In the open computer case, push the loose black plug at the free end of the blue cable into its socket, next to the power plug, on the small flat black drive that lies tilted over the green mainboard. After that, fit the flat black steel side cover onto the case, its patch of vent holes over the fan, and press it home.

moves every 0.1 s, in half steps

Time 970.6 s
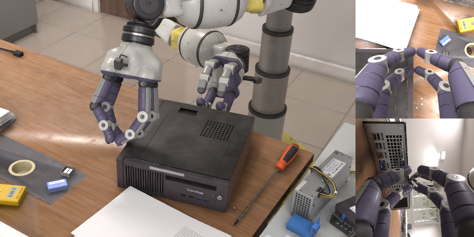C534 R527706590468489406504401511014t530480734i529520734m471520734r471481735e483721763 L466700531484587453405500532002t530517732i529489733m471488731r471513733e587631620

Lt500492497i500511495m500510496r500488495
Lt500479491i500528485m500526487r500471485
Lt500472487i500538478m500537480r500462478
Lt500478489i500531482m500530483r500469482
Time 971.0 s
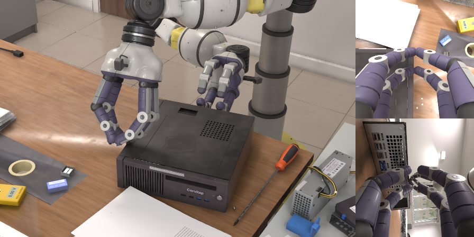C534 R527706590468489406504401511014t530480734i529520734m471520734r471481735e483721763 L466701531484587453405500532000t530511731i529493731m471491730r471509731e587631620

Lt500485493i500524488m500522489r500477488
Lt500491495i500516492m500514493r500485492
Lt500497499i500507497m500506498r500493497
Lt500503500i500499500m500498501r500501500
Lt500505501i500495502m500494502r500504501
Lt500504501m500495502r500503501
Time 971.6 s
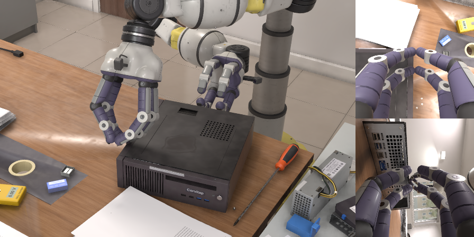C534 R527706590468489406504401511014t530480734i529520734m471520734r471481735e483721763 L466700531484587453405500532000t530516732i529490732m471489731r471513732e587631620

R500500500 Lt500494498i500508497m500505498r500492496
Lt500481492i500526487m500523489r500474487
L500502500t500472487i500539478m500535480r500462479
Lt500478490i500531482m500529484r500469483
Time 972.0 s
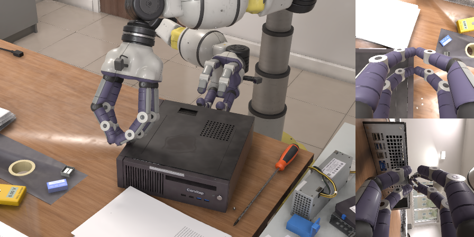C534 R527706590468489406504401511014t530480734i529520734m471520734r471481735e483721763 L466701531484587453405500532000t530512731i529493732m471490730r471509730e587631620

Lt500485493i500523488m500521489r500478489
L500500500t500491496i500515493m500513494r500486494
Lt500497498i500507497m500506498r500494497
Lt500503500i500499500m500498501r500501501
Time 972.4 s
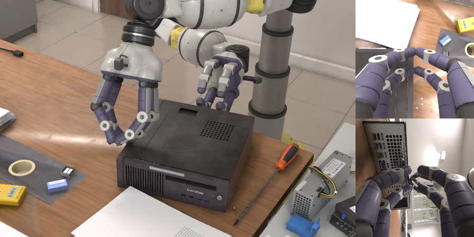C534 R527706590468489406504401511014t530480734i529520734m471520734r471481735e483721763 L466701531484587452405500532000t530513731i529492732m471490730r471510731e587631620

Lt500505501i500495502m500495503r500504502
hold
Lt500494498i500508496m500506497r500492496
Lt500481492i500526486m500523488r500474487
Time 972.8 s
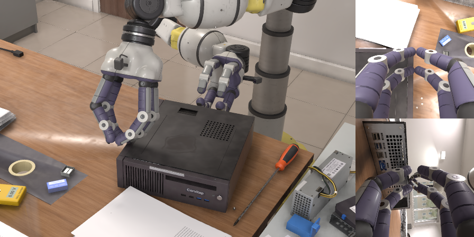C534 R527706590468489406504401511014t530480734i529520734m471520734r471481735e483721763 L466701531484587453405500532000t530514731i529492732m471489731r471510731e587631620

Lt500472486i500538477m500536479r500463478
Lt500478489i500532482m500530483r500469482
L502500499t500484493i500524488m500522489r500477488
Lt500491496i500516493m500514494r500486493
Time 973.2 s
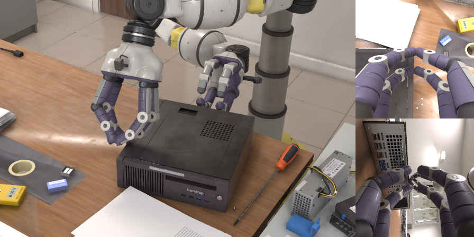C534 R527706590468489406504401511014t530480734i529520734m471520734r471481735e483721763 L467701531484586452405500532000t530512731i529493731m471490730r471509730e588631619

L503500497t500496498i500508497m500507498r500493497
L503500500t500502500i500500501m500499501r500501500
L504500499t500505501i500495502m500495502r500504502
Lt500504501m500495502
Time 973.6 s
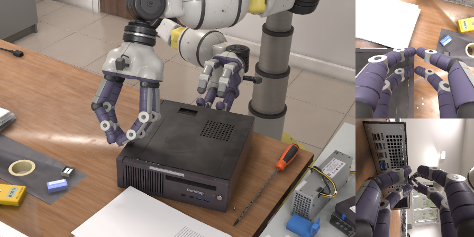C534 R527706590468489406504401511014t530480734i529520734m471520734r471481735e483721763 L467700531484586452405500532001t530516732i529490733m471488731r471513732e589632618

L505502496i500497501m500496502
Lt500488496i500516493m500514495r500483493
Lt500476489i500533482m500530485r500467483
Lt500474487i500536478m500536480r500463479
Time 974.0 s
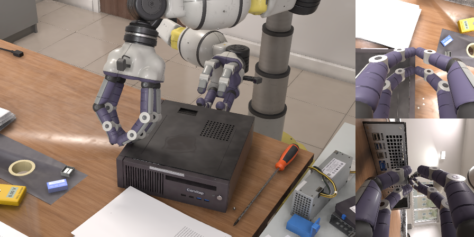C534 R527706590468489406504401511014t530480734i529520734m471520734r471481735e483721763 L468701531484587453405500532000t530512731i529493731m471490730r471509731e589632618

Lt500481491i500528485m500527486r500472485
L500500500t500488494i500519490m500519491r500480490
Lt500494497i500511494m500511495r500488494
Lt500500499i500503499m500503499r500496498
Lt500505502i500495503m500495503r500504502
Li500495502m500495502
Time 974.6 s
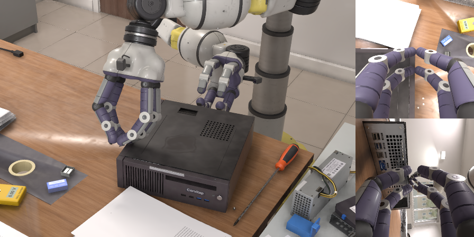C534 R527706590468489406504401511014t530480734i529520734m471520734r471481735e483721763 L468700531484587453405500532000t530516732i529490733m471489732r471512732e589632618

L500502500t500503501
Lt500490495i500514493m500512494r500485493
Lt500477490i500531484m500529486r500469484
Lt500474487i500536479m500535480r500463479
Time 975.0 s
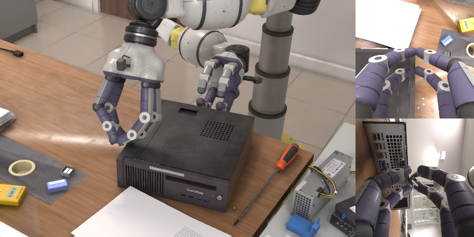C534 R527706590468489406504401511014t530480734i529520734m471520734r471481735e483721763 L468701531484587453405500532000t530512731i529493731m471490730r471509731e589632618

Lt500482491i500527485m500527486r500472485
Lt500489494i500519490m500518491r500481490
Lt500495497i500511495m500510495r500489494
Lt500501500i500502500m500502500r500497499
Lt500505502i500494503m500495503r500504502
hold
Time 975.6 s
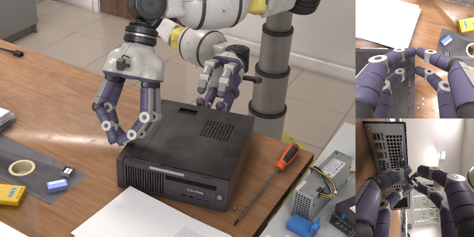C534 R527706590468489406504401511014t530480734i529520734m471520734r471481735e483721763 L468700531484587453405500532000t530515732i529491732m471489731r471512732e589632618

Li500496501m500496502
Lt500489496i500515493m500512494r500485493
Lt500477490i500532483m500528486r500469484
Lt500473487i500537478m500536479r500462478
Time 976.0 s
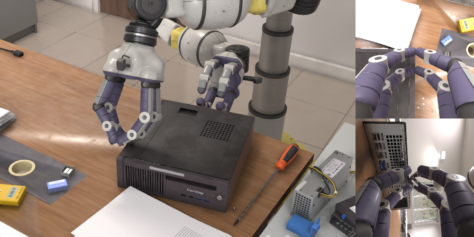C534 R527706590468489406504401511014t530480734i529520734m471520734r471481735e483721763 L468701531484587453405500532000t530513731i529493731m471490731r471510731e589632618

Lt500481490i500528484m500528485r500471484
Lt500487493i500520489m500520490r500479489
L500500500t500493496i500512494m500512495r500487494
Lt500499499i500504499m500503499r500496498
Lt500505501i500495502m500495502r500503501
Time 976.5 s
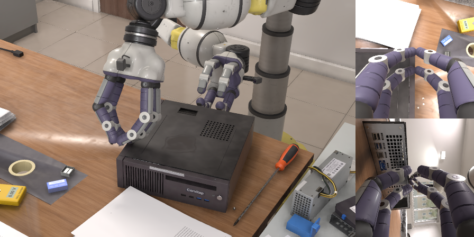C534 R527706590468489406504401511014t530480734i529520734m471520734r471481735e483721763 L468701531484587453405500532000t530514731i529492732m471490731r471511732e589632618

Li500495502m500495502r500504501
Lt500503501
Lt500490497i500514494m500512495r500485494
Lt500477490i500531484m500528486r500468484
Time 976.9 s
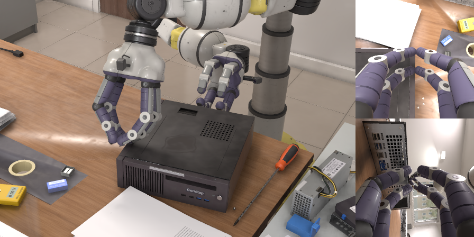C534 R527706590468489406504401511014t530480734i529520734m471520734r471481735e483721763 L468701531484587453405500532000t530513731i529493732m471489731r471510731e589632618

Lt500473487i500536479m500536480r500462479
Lt500481490i500528484m500528485r500471484
Lt500487493i500520489m500520490r500479489
Lt500493496i500512494m500512494r500488494
Lt500499499i500504498m500504498r500496498
Lt500505501i500495502m500496502r500504501
